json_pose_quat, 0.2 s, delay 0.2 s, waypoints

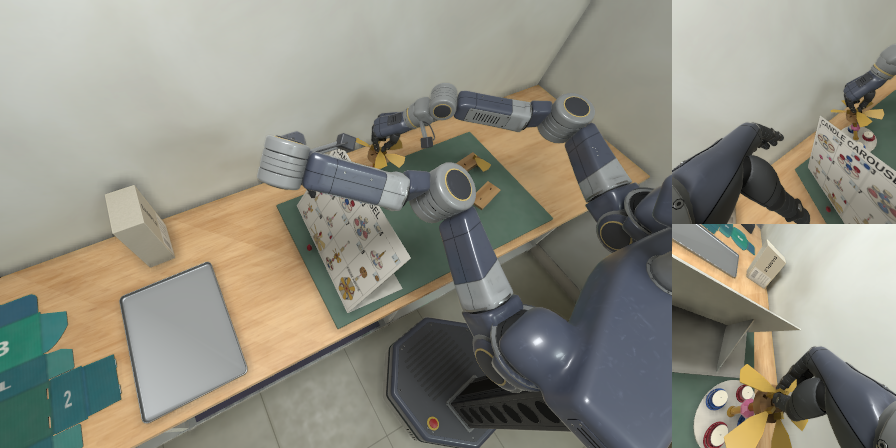R 673 -22 236, 17 -5 -98, 66 75 7, 0, tips 16 38 124, 17 53 126, 6 45 63, -10 43 56, -22 42 51. L 601 290 418, 2 -23 -97, -93 35 -10, 96, tips 15 12 123, 21 -106 124, 4 -106 125, -13 -107 122, -28 -104 102. Base. Camera 198 537 981, 39 -33 -86, -60 -80 4
{"right": {"position": [0.673, -0.022, 0.236], "rotation": [0.087, 0.357, 0.930, 0.005], "gripper": 0.000, "thumb": [0.016, 0.038, 0.124], "index": [0.017, 0.053, 0.126], "middle": [0.006, 0.045, 0.063], "ring": [-0.010, 0.043, 0.056], "little": [-0.022, 0.042, 0.051]}, "left": {"position": [0.601, 0.290, 0.418], "rotation": [0.057, 0.561, -0.820, 0.101], "gripper": 0.096, "thumb": [0.015, 0.012, 0.123], "index": [0.021, -0.106, 0.124], "middle": [0.004, -0.106, 0.125], "ring": [-0.013, -0.107, 0.122], "little": [-0.028, -0.104, 0.102]}, "base": [0.000, 0.000, 0.000]}

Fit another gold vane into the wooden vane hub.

{"right": {"position": [0.674, -0.022, 0.231], "rotation": [0.086, 0.353, 0.932, 0.006], "gripper": 0.001, "thumb": [0.018, 0.047, 0.121], "index": [0.018, 0.044, 0.122], "ring": [-0.011, 0.043, 0.056], "little": [-0.021, 0.040, 0.052]}, "left": {"rotation": [0.059, 0.562, -0.819, 0.099]}}
